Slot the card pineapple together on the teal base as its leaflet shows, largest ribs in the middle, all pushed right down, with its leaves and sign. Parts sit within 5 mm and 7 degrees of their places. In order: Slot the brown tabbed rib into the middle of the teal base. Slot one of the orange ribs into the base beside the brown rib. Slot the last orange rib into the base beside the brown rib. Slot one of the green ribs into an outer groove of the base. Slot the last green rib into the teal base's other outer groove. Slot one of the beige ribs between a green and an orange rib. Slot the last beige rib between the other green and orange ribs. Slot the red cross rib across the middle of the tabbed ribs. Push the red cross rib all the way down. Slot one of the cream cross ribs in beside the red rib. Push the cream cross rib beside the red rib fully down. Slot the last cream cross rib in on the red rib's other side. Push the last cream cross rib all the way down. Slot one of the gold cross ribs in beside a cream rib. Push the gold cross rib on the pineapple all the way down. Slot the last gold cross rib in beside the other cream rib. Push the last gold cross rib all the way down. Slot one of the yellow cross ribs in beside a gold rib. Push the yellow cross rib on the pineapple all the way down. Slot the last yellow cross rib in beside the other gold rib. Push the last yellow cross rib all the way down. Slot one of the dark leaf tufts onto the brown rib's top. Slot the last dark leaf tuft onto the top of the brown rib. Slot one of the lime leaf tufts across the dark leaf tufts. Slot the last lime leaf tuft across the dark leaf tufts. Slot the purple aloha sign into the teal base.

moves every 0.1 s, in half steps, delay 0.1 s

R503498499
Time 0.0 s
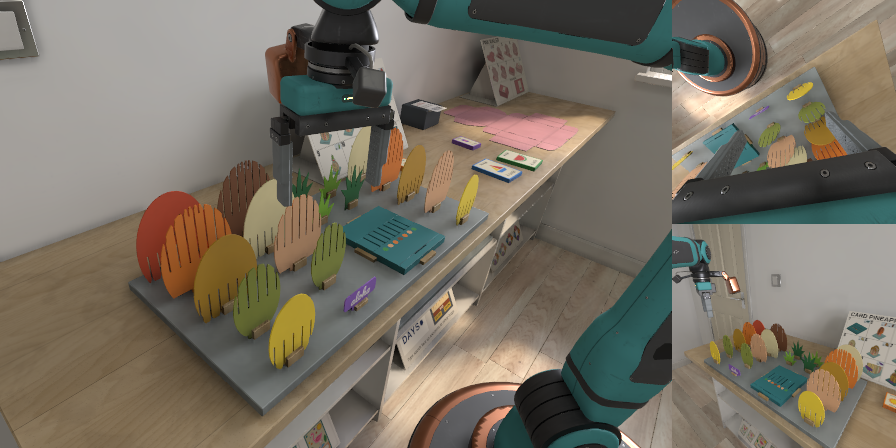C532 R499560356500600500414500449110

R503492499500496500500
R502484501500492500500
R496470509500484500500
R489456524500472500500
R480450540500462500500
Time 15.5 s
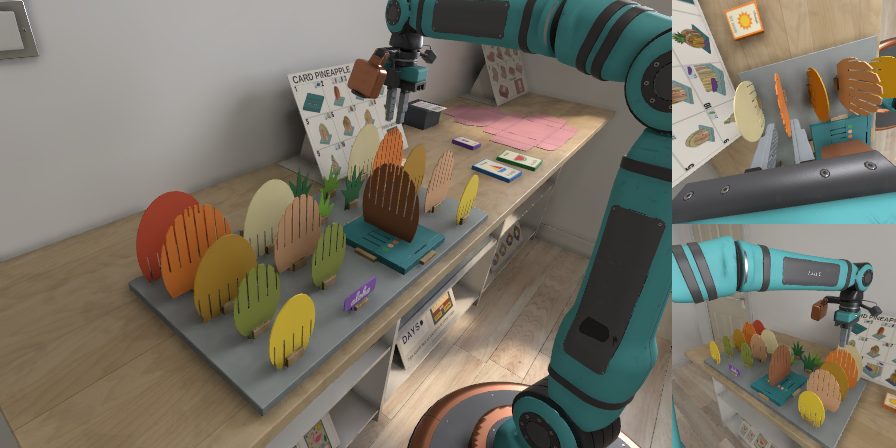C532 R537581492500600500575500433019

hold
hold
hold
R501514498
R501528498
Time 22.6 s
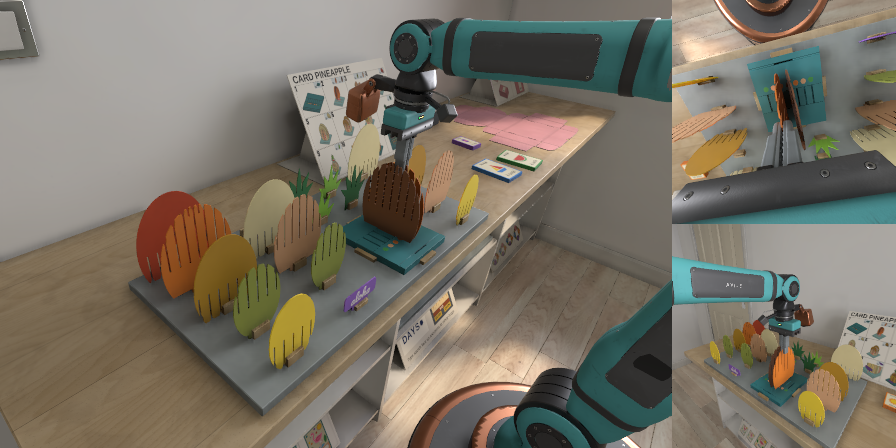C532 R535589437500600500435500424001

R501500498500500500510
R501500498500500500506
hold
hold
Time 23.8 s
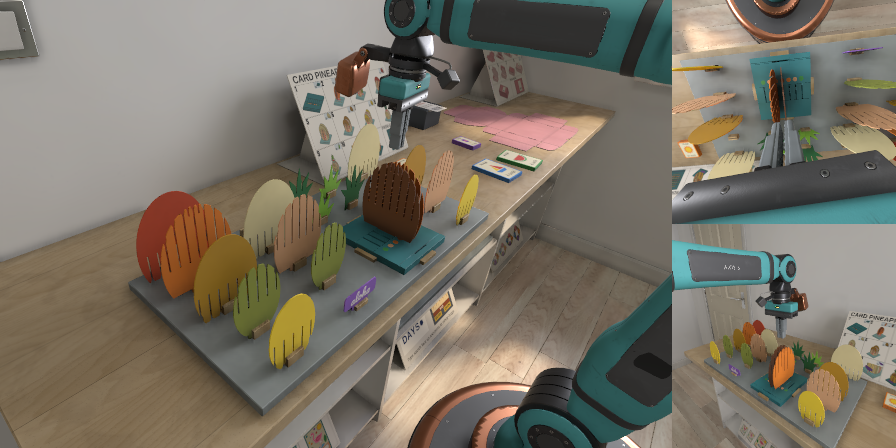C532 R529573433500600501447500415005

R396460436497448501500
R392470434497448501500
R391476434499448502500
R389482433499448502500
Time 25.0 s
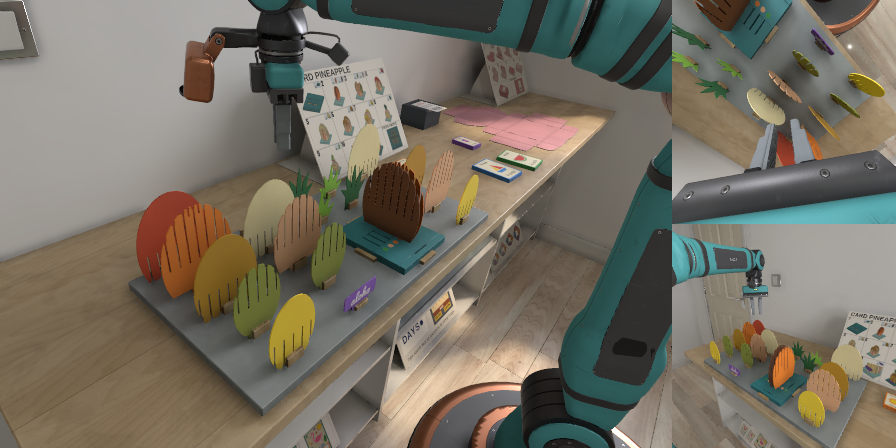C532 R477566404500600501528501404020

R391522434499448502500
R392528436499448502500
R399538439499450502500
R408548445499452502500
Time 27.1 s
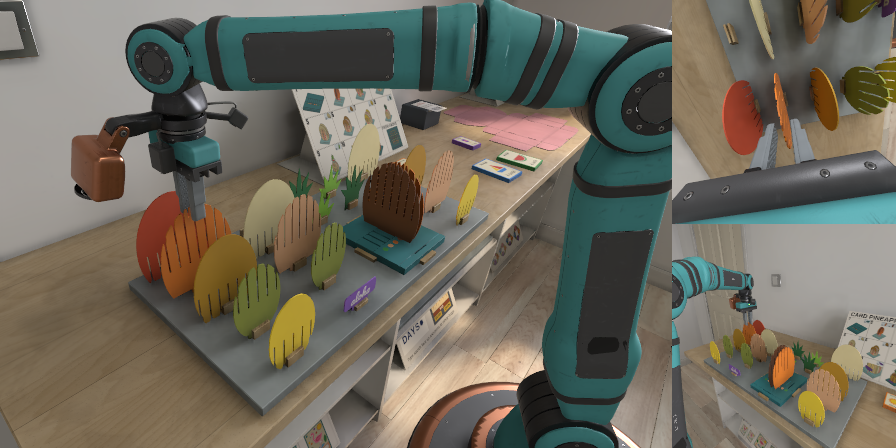C532 R446590387500600500575500434020

hold
R503496499500500500480
hold
hold
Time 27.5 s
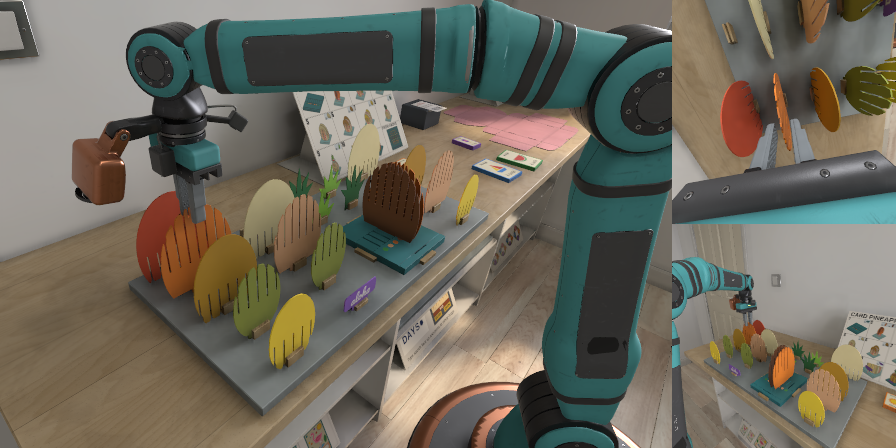C532 R446590387500600500575500434003

hold
R503484499
R503462499
R504434501500506500500
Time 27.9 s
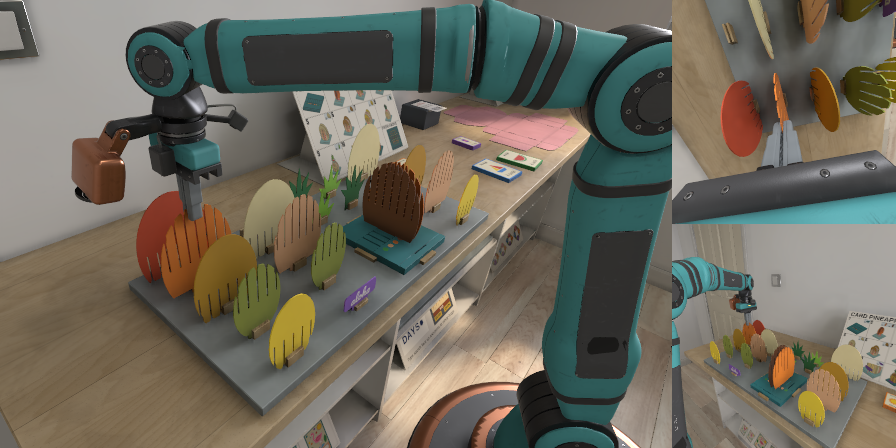C532 R446590387500600500575500434001

R507414503500514500500
R517398507500526500500
R531386514500538500500
R547380523500544500500
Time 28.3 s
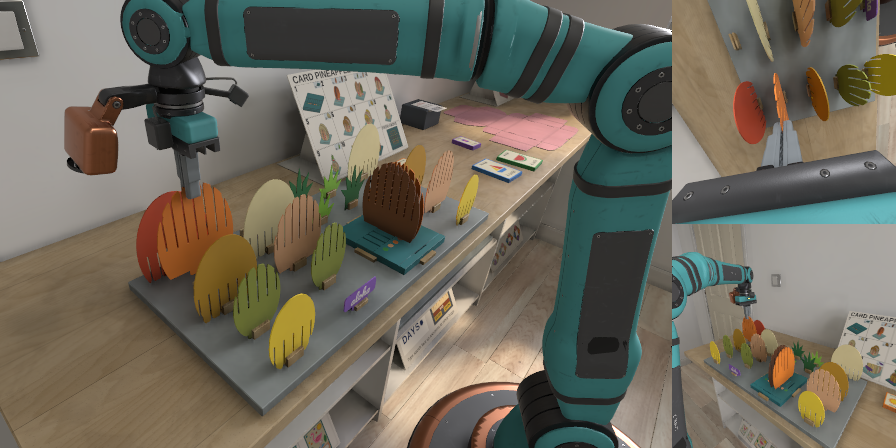C532 R447576388500600500569500428001

R561380530500548500500
R574386537500550500500
R583394541500550500500
R591402546500550500500
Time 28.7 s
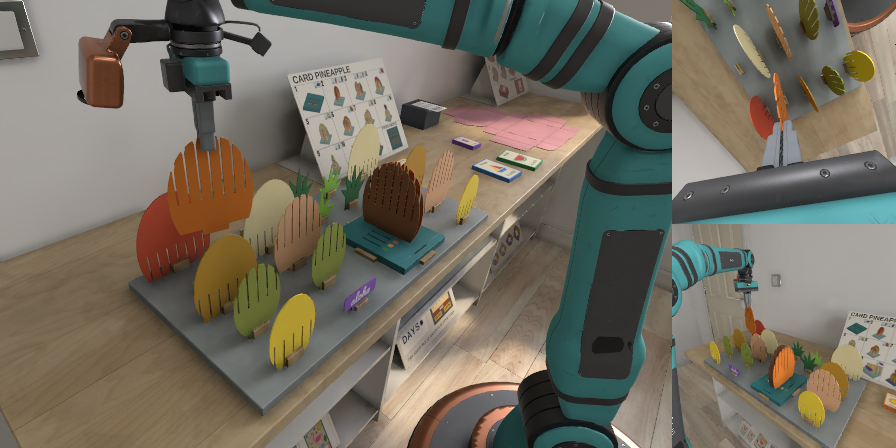C532 R454560392500600500551500414001

R598412551500550500500
R604418553500552500500
R609426555501552498500
R613432557501552498500
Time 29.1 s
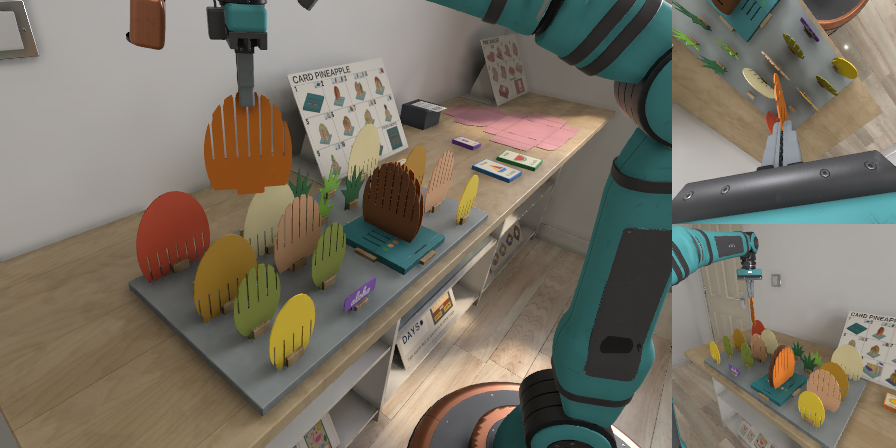C532 R469546399499600499526499403001

R615440558501550498500
R619446559501550498500
R620454562503550499500
R622462562503550499500
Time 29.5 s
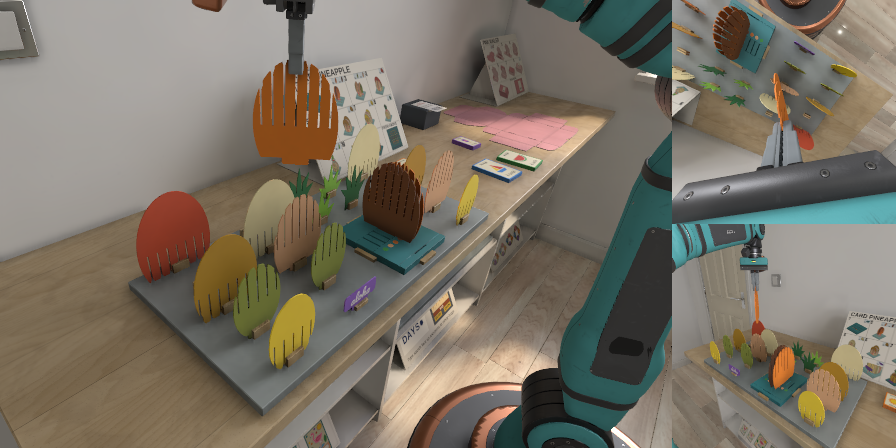C532 R489535409500600499494499400001

R624470563502550501500
R625480564500550500500
R627490565500550500500
R624510563501550498500
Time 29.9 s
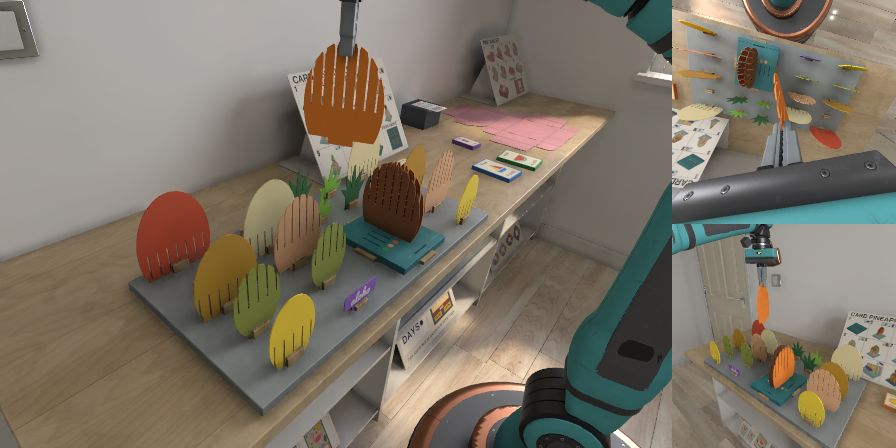C532 R505531418499600499471499404001

R619532559503550499500
R599562549503548499500
R572592536501542498500
R543616521501532498500
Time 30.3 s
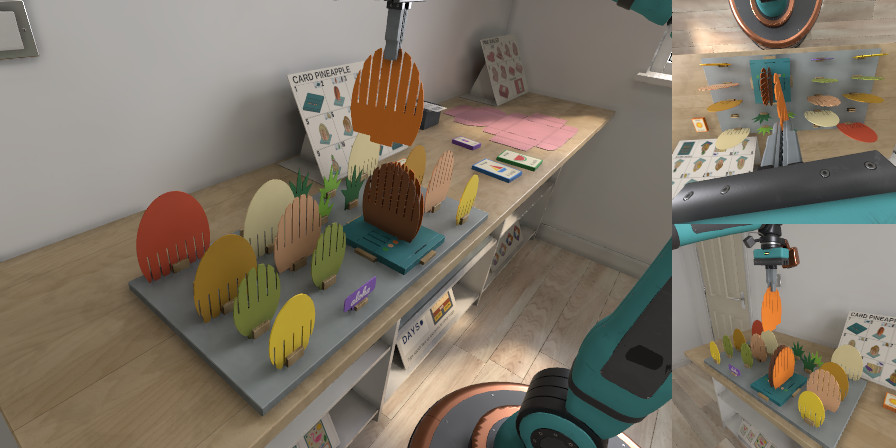C532 R524535427499600499446499416001

R522634511
R510642502
R504644500
R503638499
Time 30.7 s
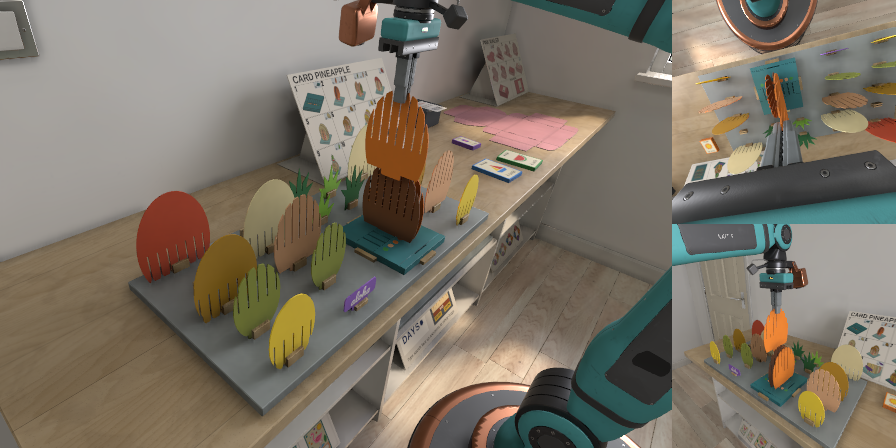C532 R529558430500600499435500424001

R503624499
R503606497
R501584498
R501560498
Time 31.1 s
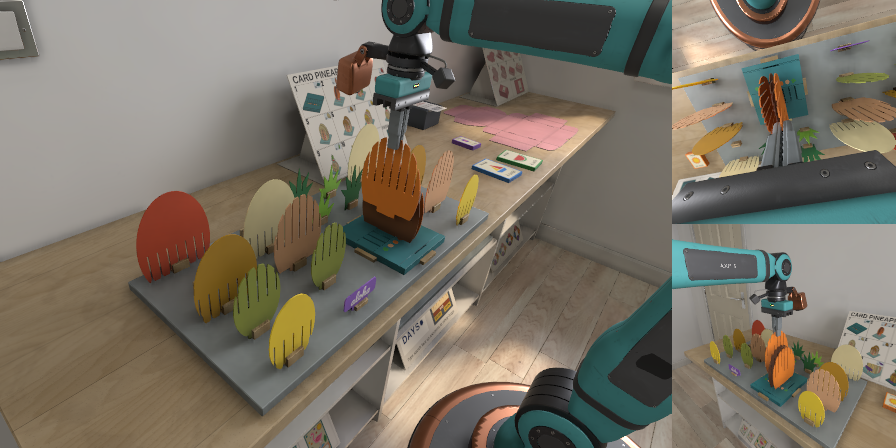C532 R529575430500600499434500425001

R501538498
R501522498
hold
hold
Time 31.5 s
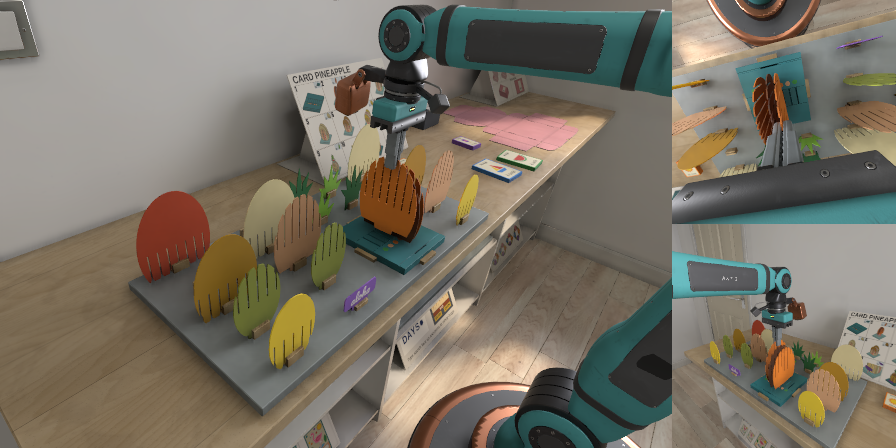C532 R529584430500600500434500424001

hold
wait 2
R502502501
R502506501
R502508501
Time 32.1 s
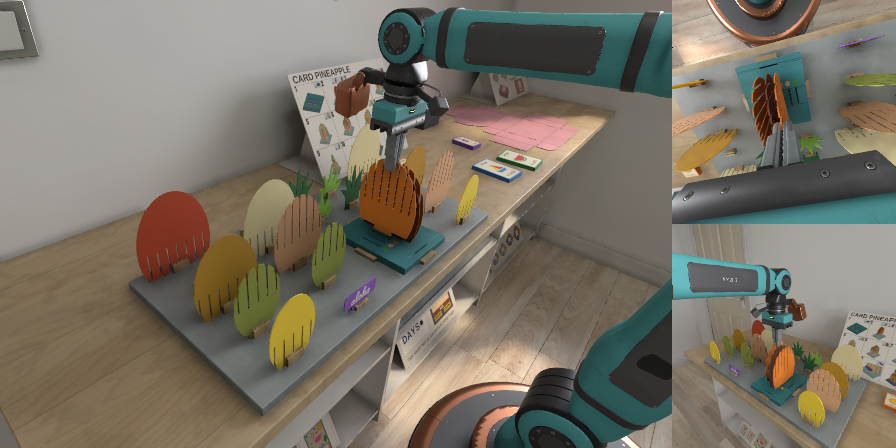C532 R529584430500600500434500424001

R500508500
R501508498
R501510498
R501510498
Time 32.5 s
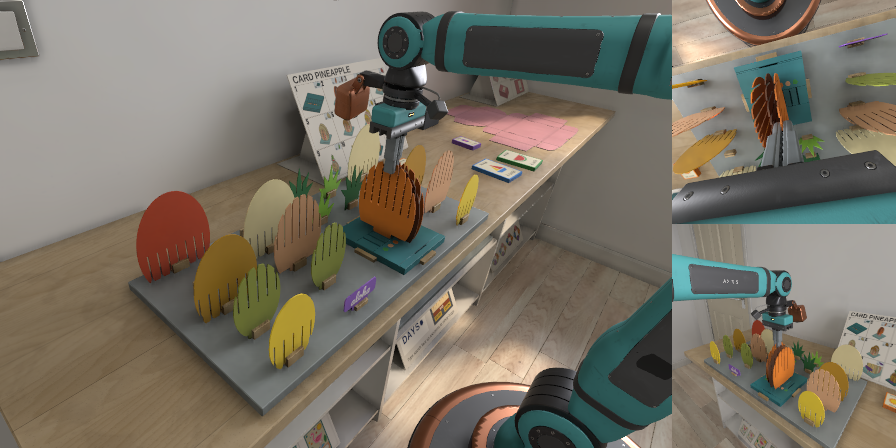C532 R529586430500600500434500424001

R503512499
R503510499
R503510499
hold
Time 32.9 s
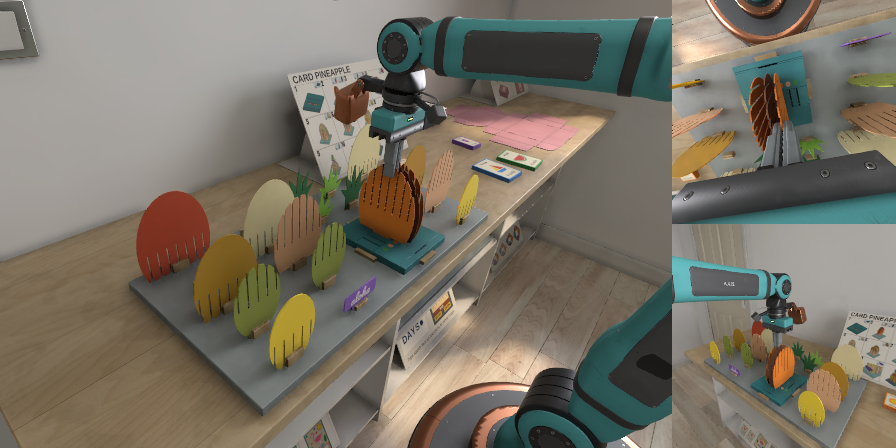C532 R529588430500600500434500424001

hold
hold
R501500498500500500510
R501500498500500500506
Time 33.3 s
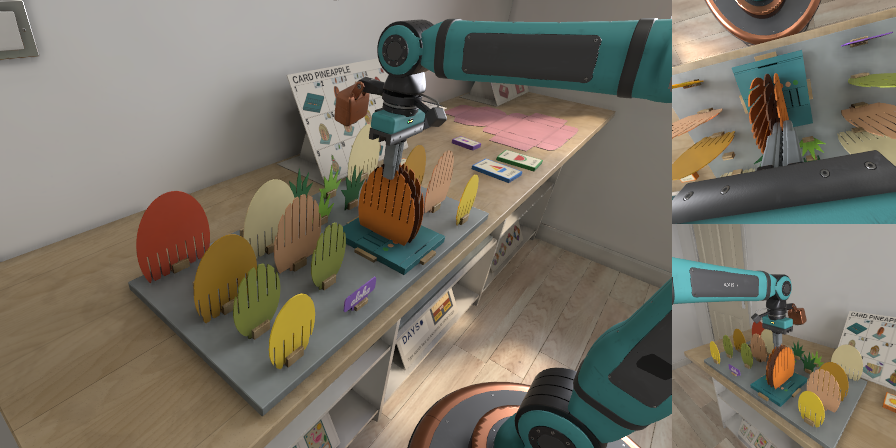C532 R529589430500600500434499424001

hold
hold
R503484499
R503458499
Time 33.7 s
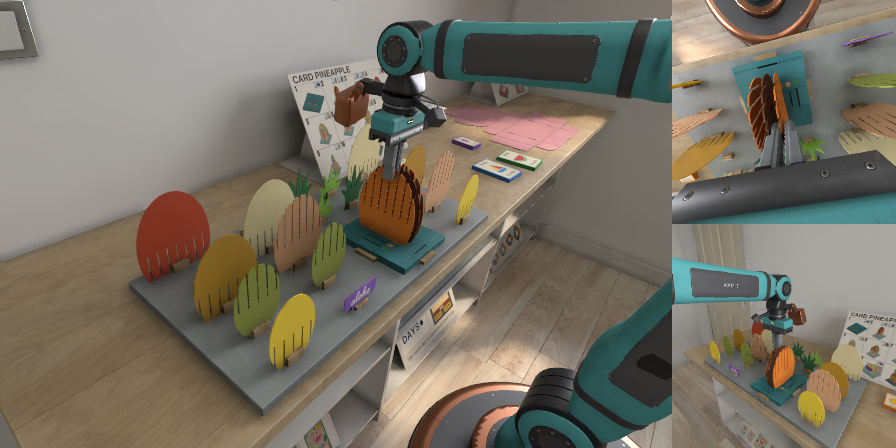C532 R529589430500600500434499424005

R498434495500496500500
R494420489500486500500
R480422473500472500500
R465428452500460500500
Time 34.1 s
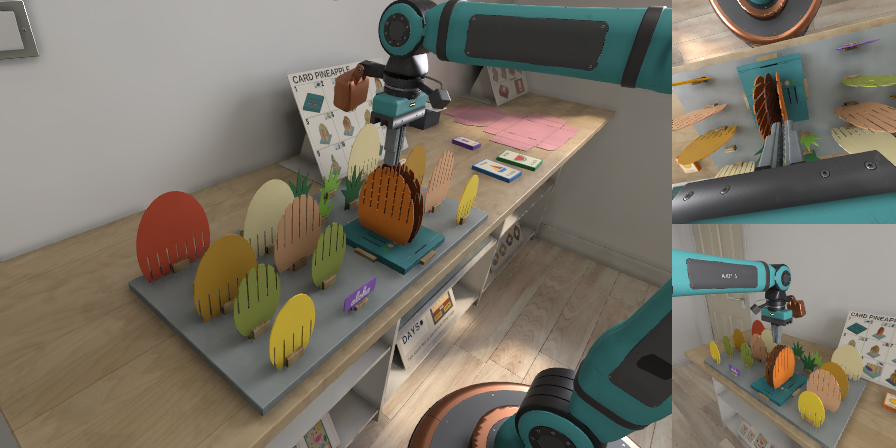C532 R528580430500600500437500422005

R451442434500454500515
R441456421500450500500
R435468414500450500500
R432478409500448500500
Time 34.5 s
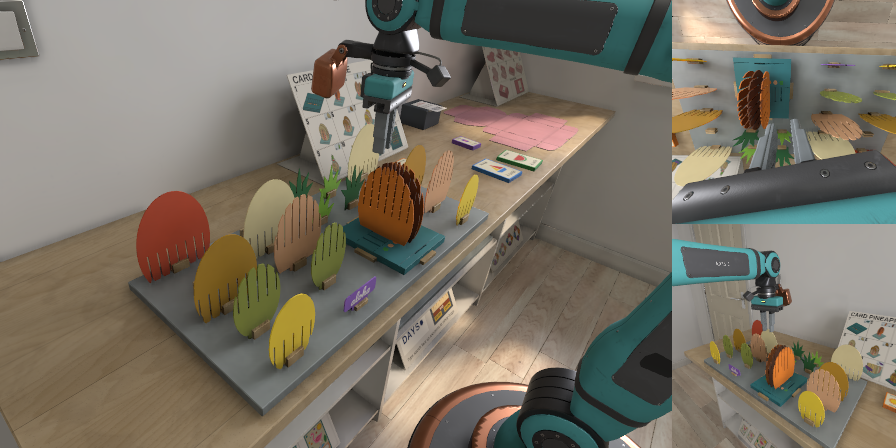C532 R520571420500600500459500409020

R430486409499448502500
R431492407499448502500
R431500407499448502500
R431504407497448501500
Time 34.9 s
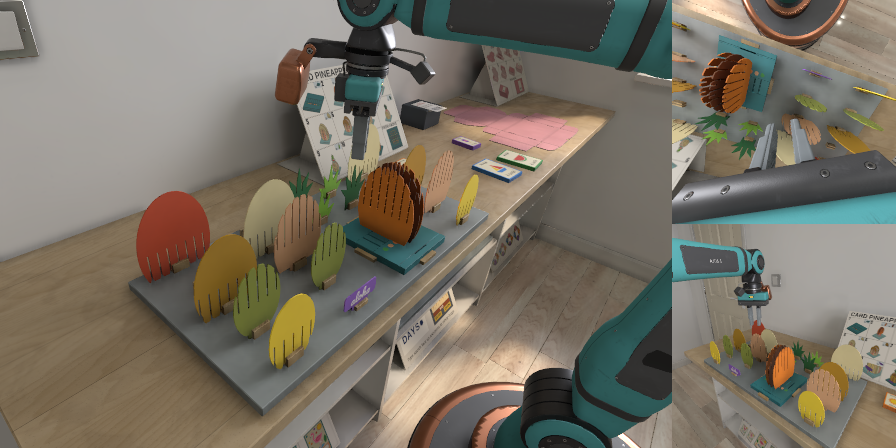C532 R508569404500600501489501401020

R431508407497448501500
R430512409497448501500
R430516409499448502500
R430520409500448500500
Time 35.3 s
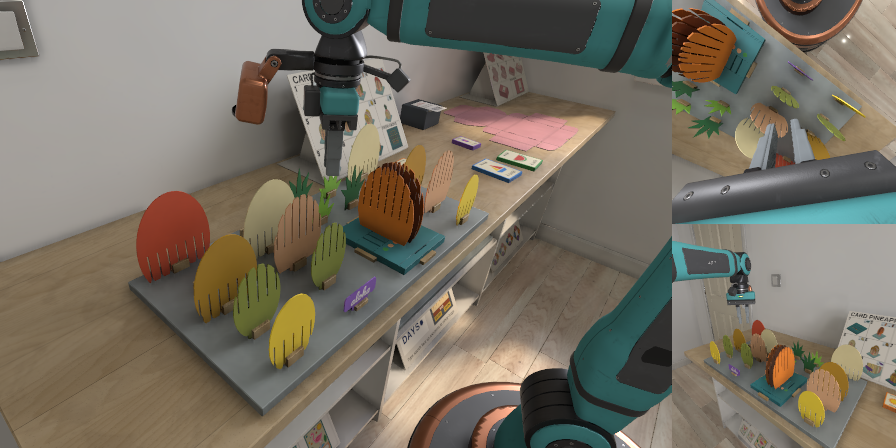C532 R498570392500600500514500401020

R432524409500448500500
R434528410498448499500
R435536413497448501500
R436542415497448501500
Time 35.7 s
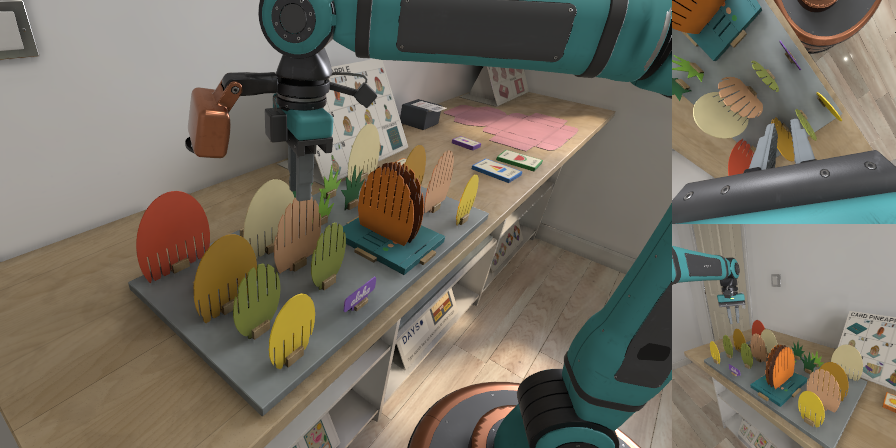C532 R487574378500600501542500409020

R441550421499450502500
R448556430499452502500
R460560444499458502500
R472556461497464501500
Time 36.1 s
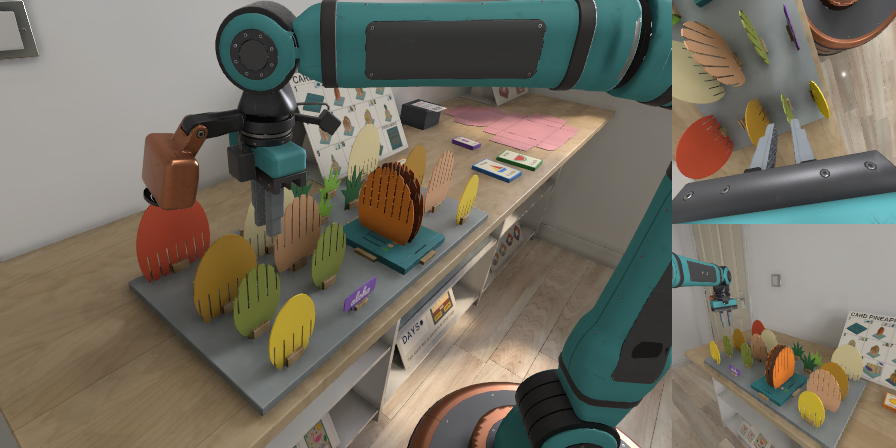C532 R477582366500600501565501424020

R485546477498474499500
R494534487
R500520496500492500500
hold
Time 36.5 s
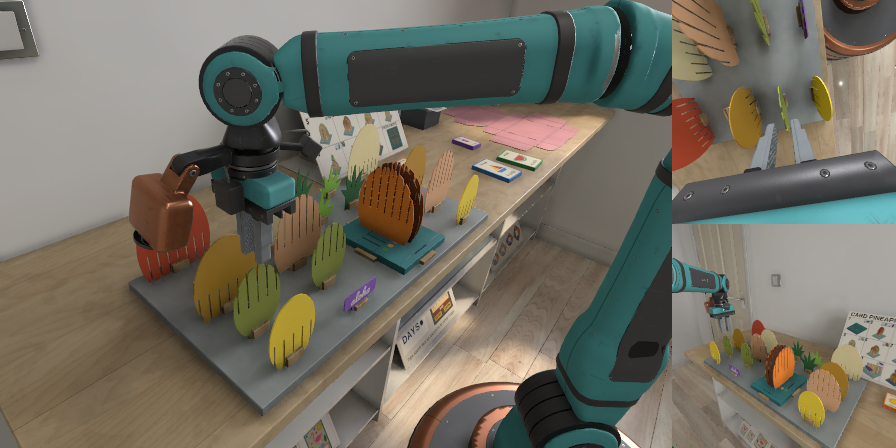C532 R474590363500600500575500433020

R503502499
hold
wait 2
R503514499
R503530499
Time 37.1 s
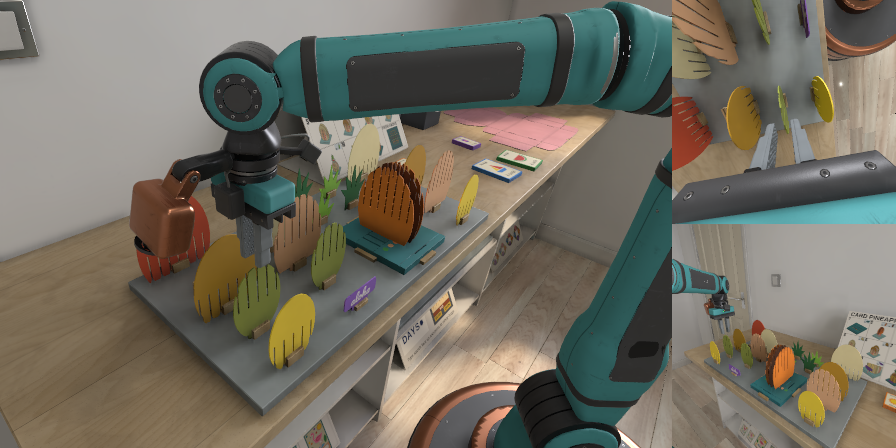C532 R474591363500600500575500434020

R503540499
R504540500
R502530501
R504520500
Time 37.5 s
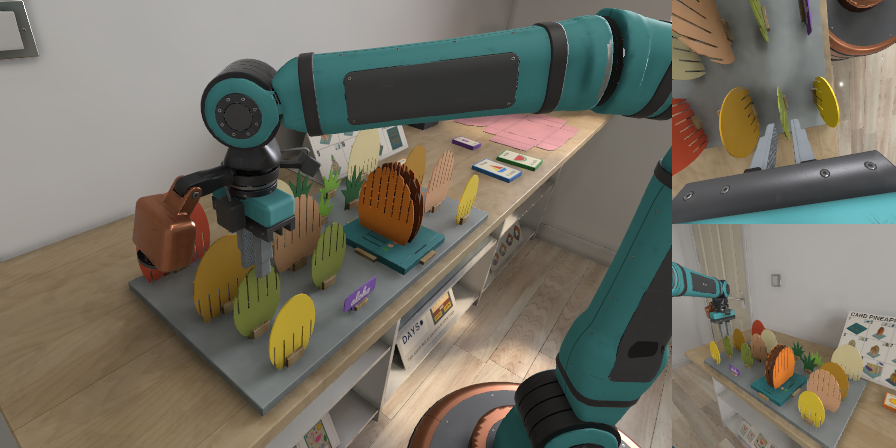C532 R474596362500600500575500434020

hold
R503502499
hold
R502498501499500502480
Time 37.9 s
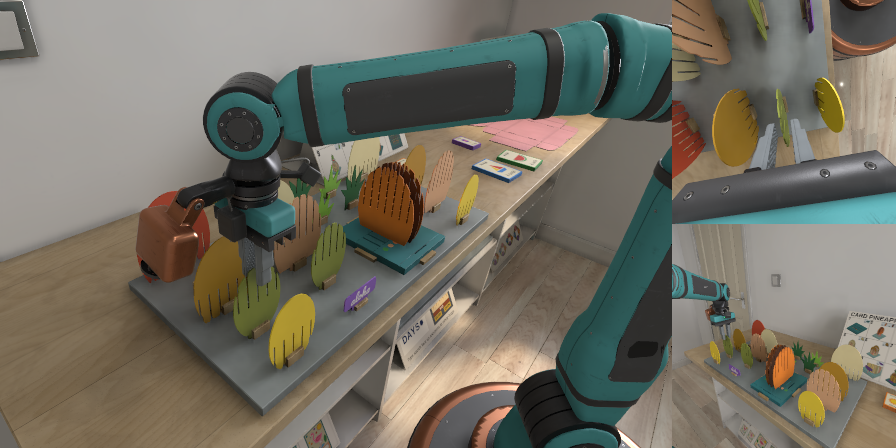C532 R474599362500600500575500434020

hold
hold
R503498499500500500500
R503494499
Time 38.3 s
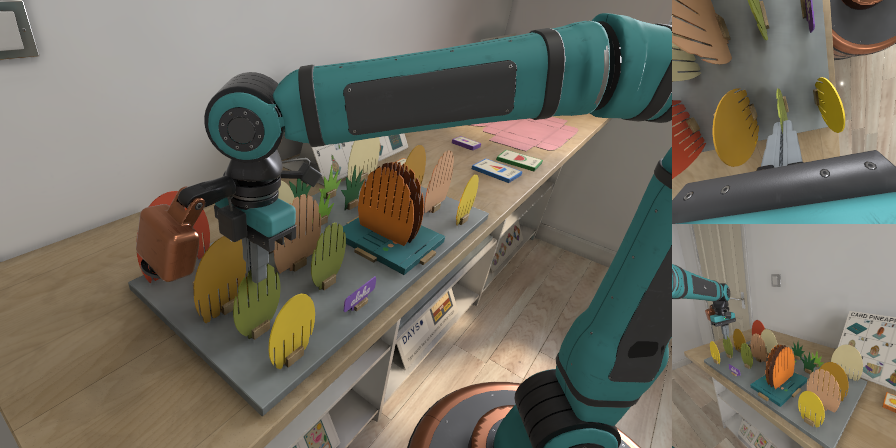C532 R474599363499600500575500434001

R503474499
R503448499
R504424501500510500500
R507410505500520500500
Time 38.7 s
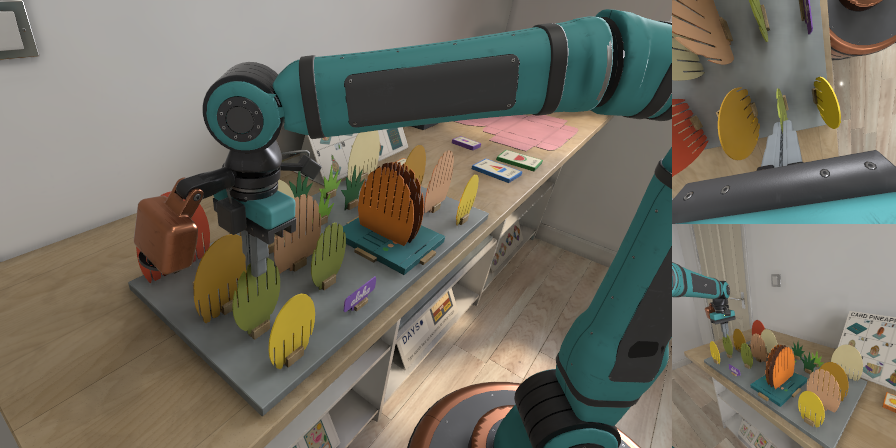C532 R474595363500600500575500434001

R514400514500532500500
R523392524500542500500
R534390539500548500500
R543396549500550500500
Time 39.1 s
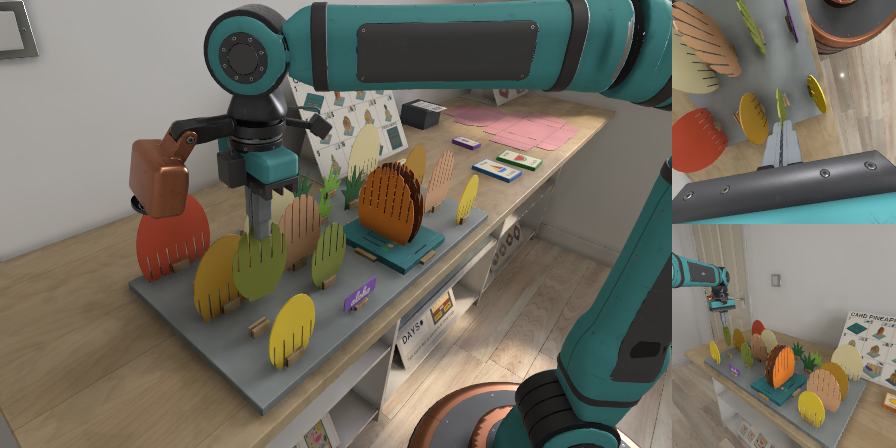C532 R476579365500600500562500422001

R553406563500550500500
R562418573500550500500
R567430582501550498500
R572442586503550499500
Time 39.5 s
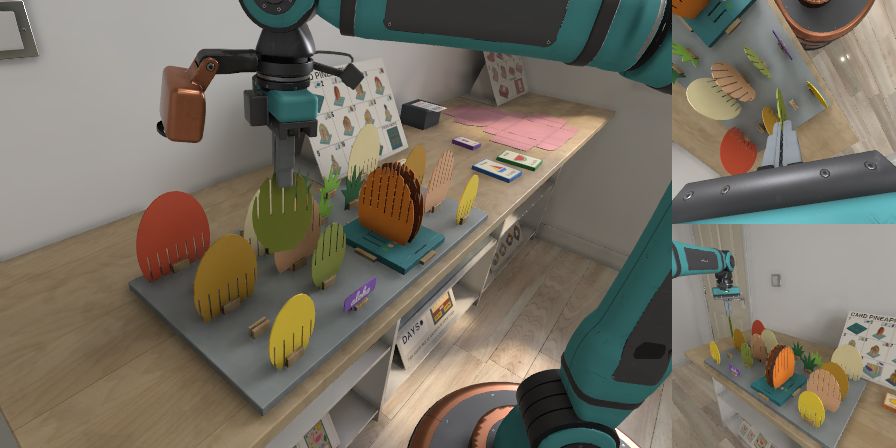C532 R484565375499600499539499408001

R577456590503550499500
R580468593502550501500
R581480596500550500500
R580492598500550500500
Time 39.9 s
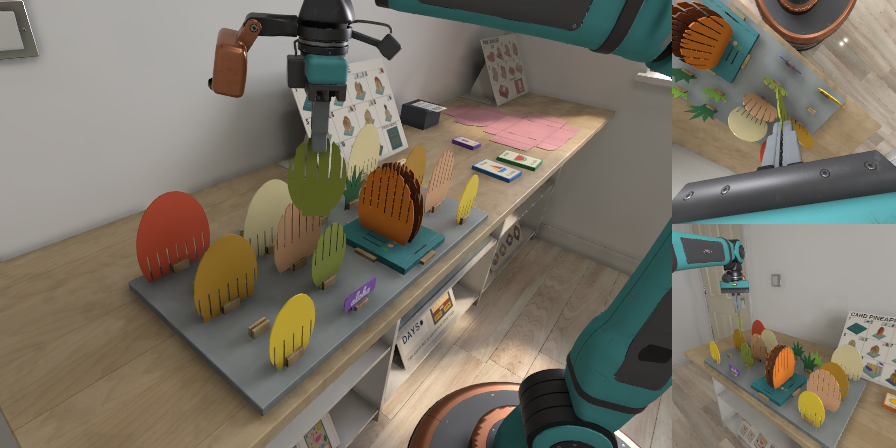C532 R495558389499600499512500401001

R580506598501550498500
R580518598503550499500
R577532594503550499500
R574544591503550499500
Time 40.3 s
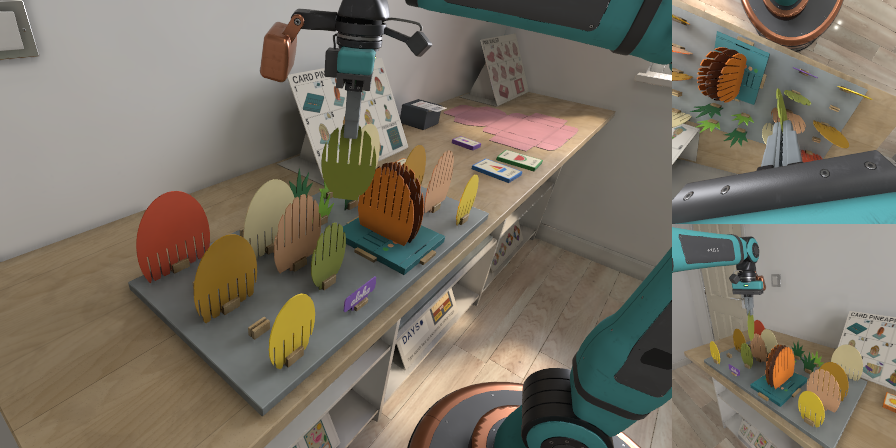C532 R508559404499600499485499401001

R569560583503550499500
R563576576501550498500
R553590563501550498500
R542600551503548499500
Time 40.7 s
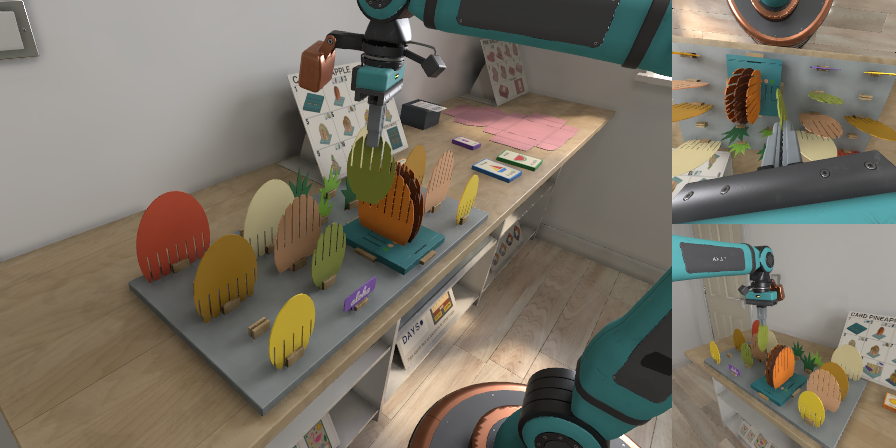C532 R518569417500600499458499409001

R529602535503546499500
R520596521502540501500
R511584511502528501500
R507568505
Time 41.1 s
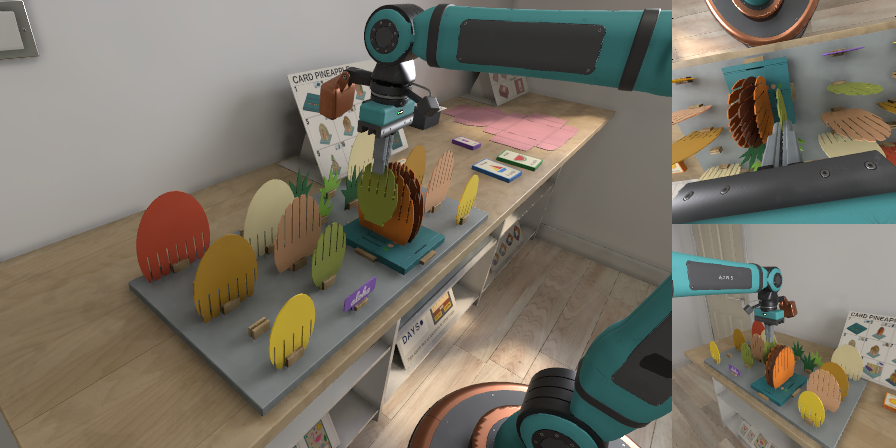C532 R523585423500600499437499422001

R504548501
R503530499
R501514498500500500500
hold
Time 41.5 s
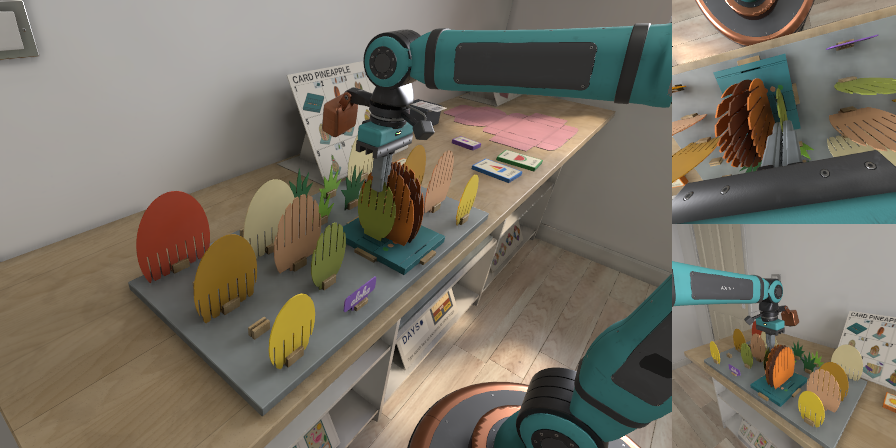C532 R523592423500600500434500425001

hold
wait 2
R503500499
R503504499
R503508499
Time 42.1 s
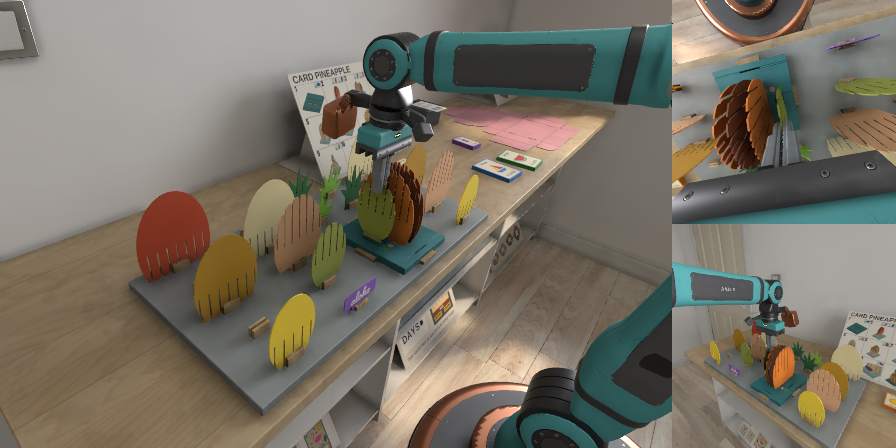C532 R523593423500600500434500425001

R501508498
R501508498
R501508498
R503510499
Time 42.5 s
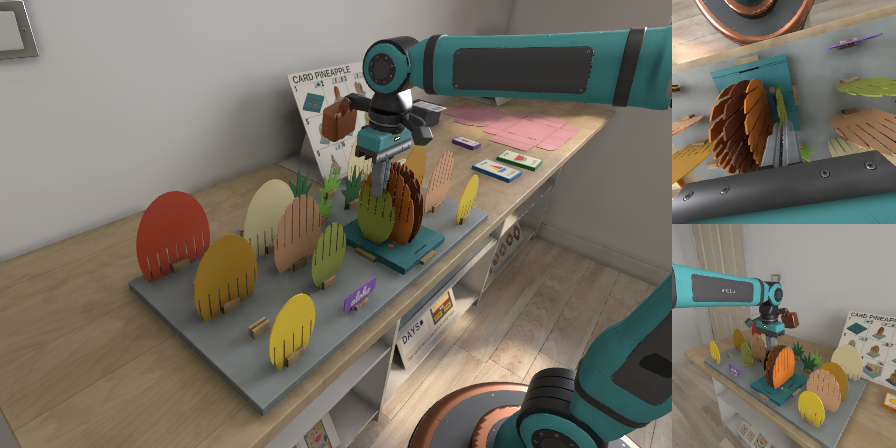C532 R523595423500600500434500425001

R503512499
R503512499
R501510498
R501508498
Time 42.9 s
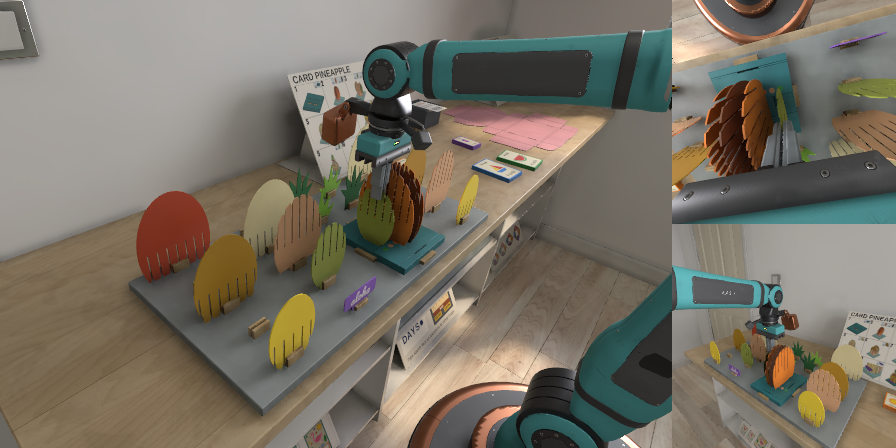C532 R523597423500600500434500425001

hold
hold
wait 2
R503500499500500500519
hold
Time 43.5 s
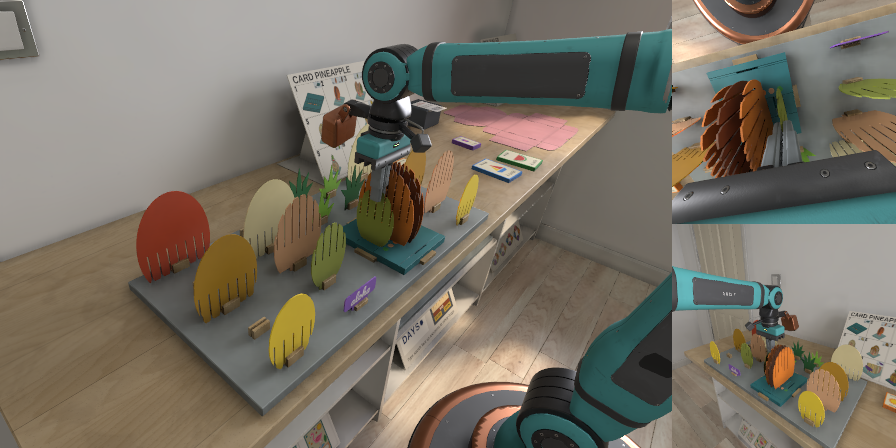C532 R523597423500600500434500425001

hold
hold
R501494498
R501484498
R501466498
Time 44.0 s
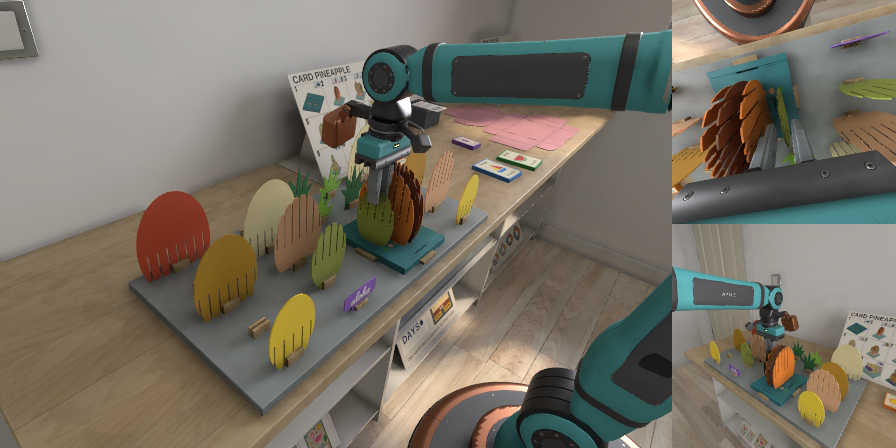C532 R523597423500600500434500425020

R503434499
R503406499500498500500
R501398498500488500500
R498404495500474500500
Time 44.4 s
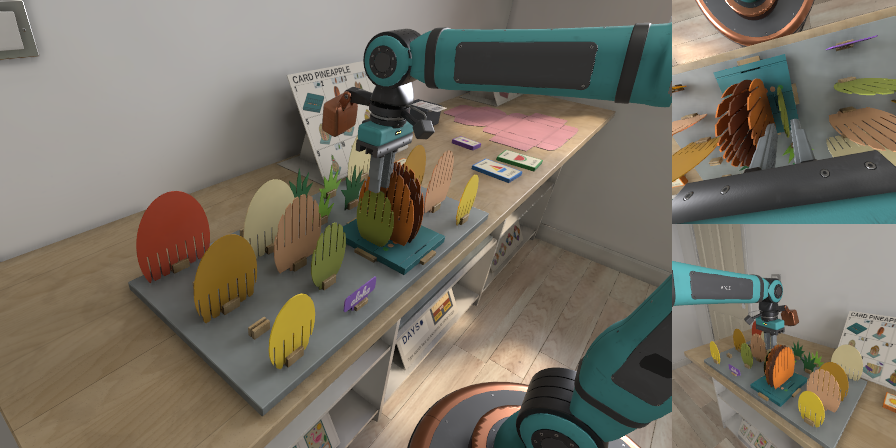C532 R523590423500600500434500425020

R494420489500462500500
R488432480500454500500
R481446471500450500500
R476456463500450500500
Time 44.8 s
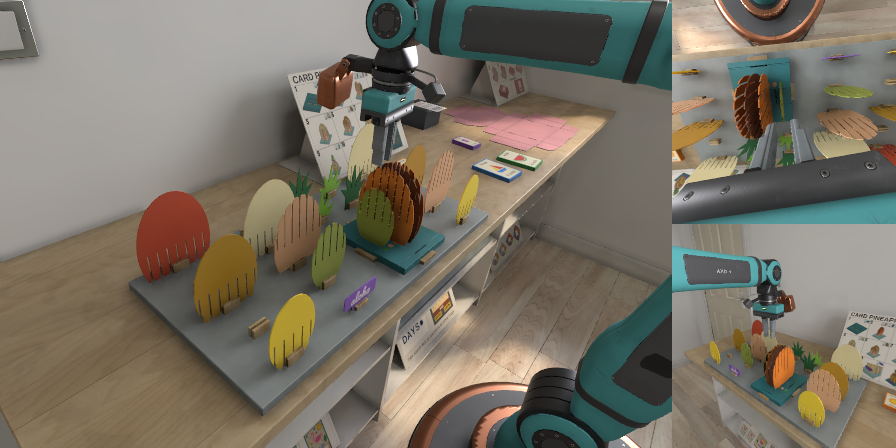C532 R522576422500600500448500415020

R472466457500450500500
R469474452500450500500
R466484448500448500500
R465492448500448500500
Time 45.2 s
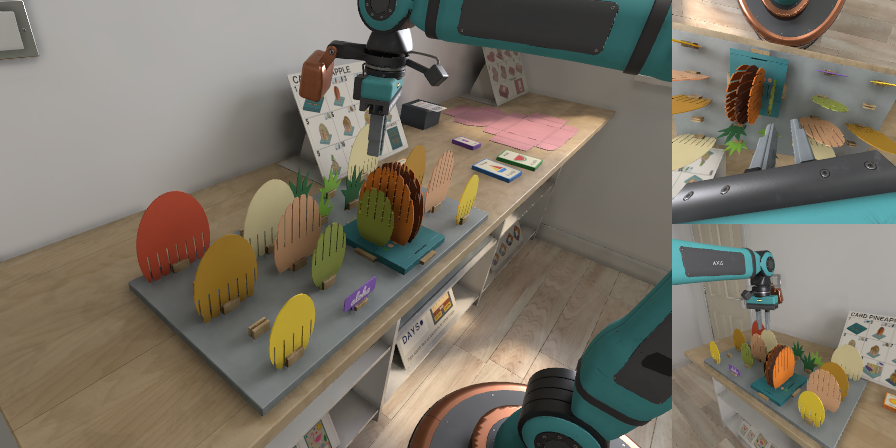C532 R518570416500600500473500404020

R466500448500448500500
R466508448497450501500
R466514448497450501500
R468520451497450501500
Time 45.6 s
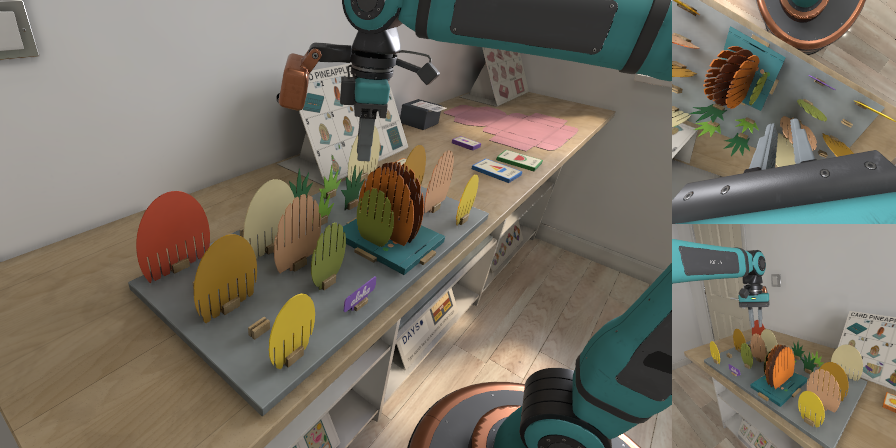C532 R511570407500600500505500400020

R468524451500450500500
R471530454500448500500
R472534457500448500500
R475540460499448502500
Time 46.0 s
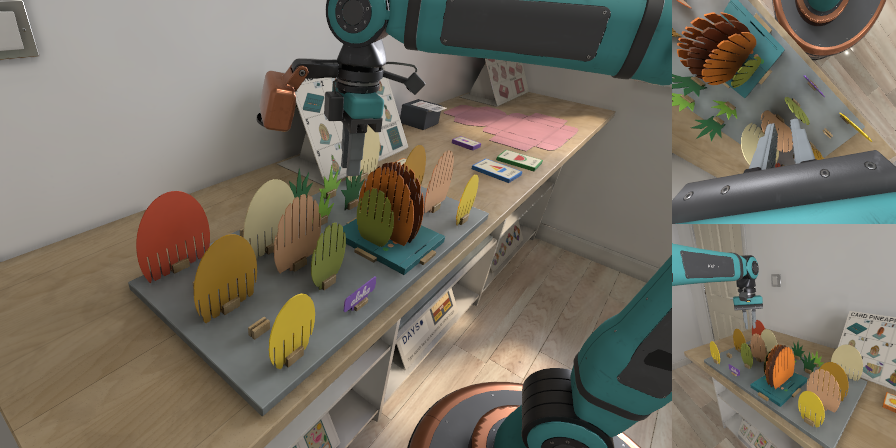C532 R506574401500600500529500404020

R477544465499450502500
R482548469499450502500
R486550475500452500500
R490550481500454500500
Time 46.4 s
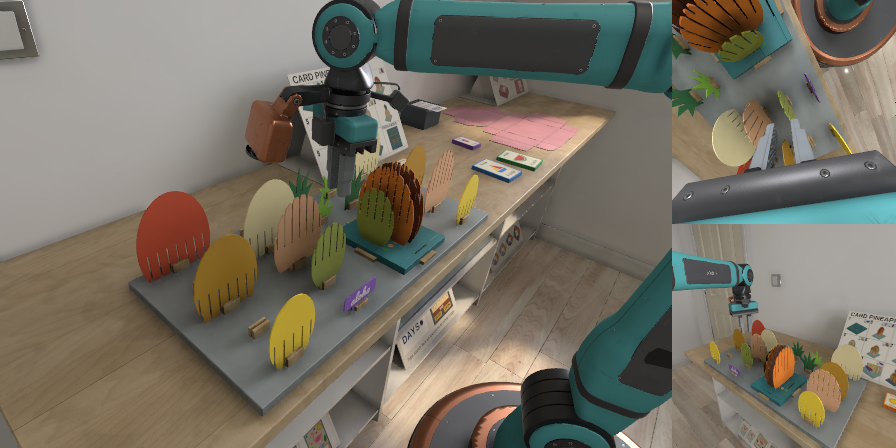C532 R502581395500600500554500416020

R494542487500462500500
R497534492500470500500
R500524496499480502500
R501516498
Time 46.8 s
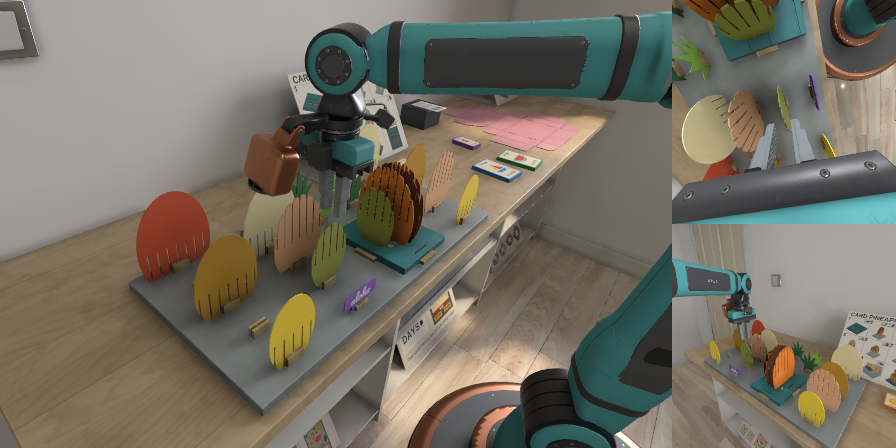C532 R500589393500600501573500432020

R503510499
hold
hold
R503498499500500500500
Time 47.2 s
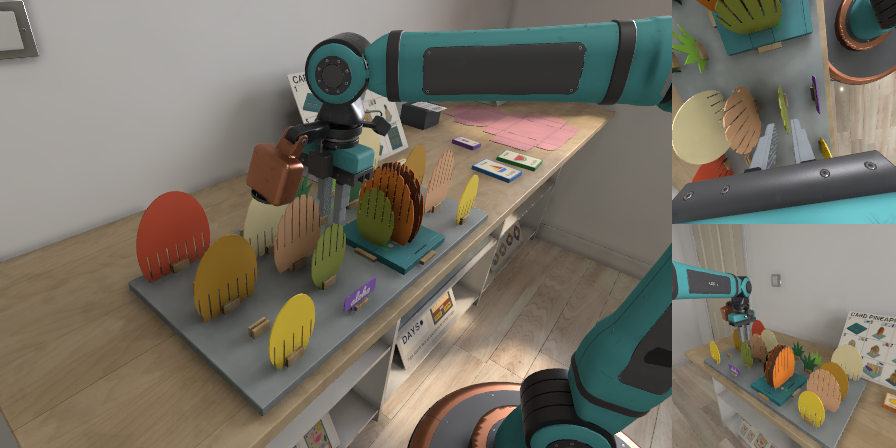C532 R500591393500600500575500434020

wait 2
R501512498
R501528498
R501538498
R503540499
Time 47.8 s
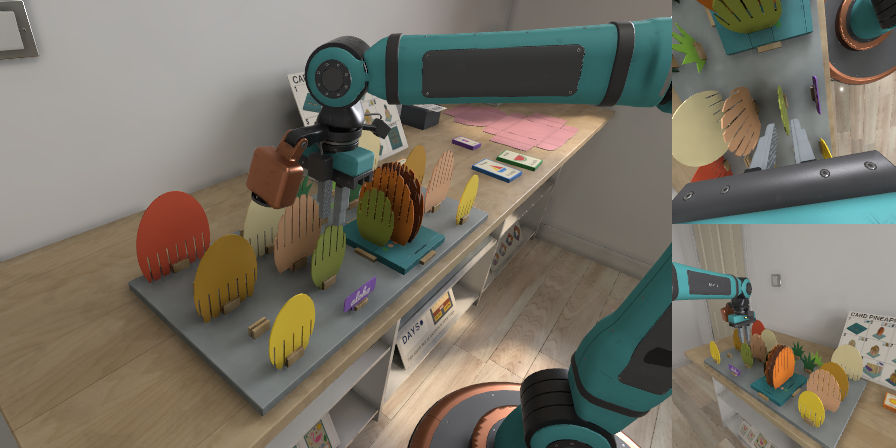C532 R500593393500600500575500434020

R503530499
R503520499
hold
R503504499
